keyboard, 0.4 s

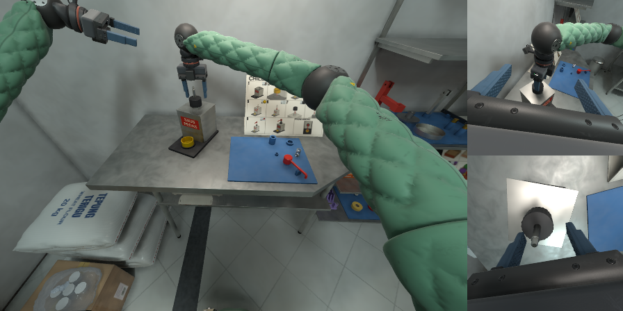R -164 308 736, 1 100 3, 100 -1 -6, 69. L -327 86 675, 90 32 30, 27 13 -95, 110. Base. Camera 539, 0 68 74, 100 -1 0

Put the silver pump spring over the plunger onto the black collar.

R> d77 f18 s45 i8 q2 x3 L> d2 r1 B 0 0 0.1
